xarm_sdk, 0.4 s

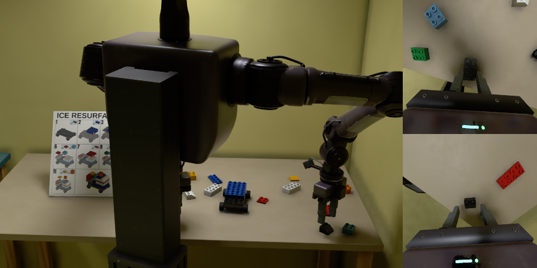R 372 -350 54, 0 0 -100, 92 -38 0, 50. L 215 96 54, 0 0 -100, 59 -81 0, 30. Base. Camera -1030 -530 852, 86 36 -36, 39 -92 0
right.set_servo_cartesian([372.4, -350.5, 54.1, 179.9, -0.2, 67.4])
right.set_gripper_position(385)
left.set_servo_cartesian([215.3, 95.8, 54.0, 179.9, 0.0, 36.2])
left.set_gripper_position(231)
base.move(0.0, 0.0, 0.0)

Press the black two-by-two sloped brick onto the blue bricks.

right.set_servo_cartesian([372.0, -350.4, 45.0, 179.9, -0.2, 67.4])
left.set_servo_cartesian([216.3, 95.6, 53.9, 179.8, 0.0, 36.2])
base.move(-0.1, 0.0, 0.0)
